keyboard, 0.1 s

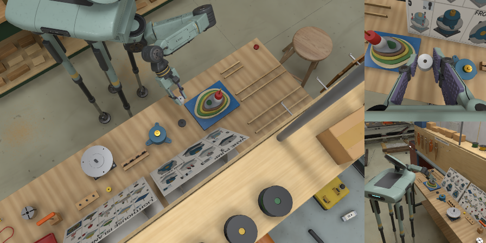R 4 1205 515, 46 76 -45, -70 -1 -72, 30. Base. Camera 1412, 1 95 32, 100 -1 0

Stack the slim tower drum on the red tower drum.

> d22 r7 w9 q2 x9
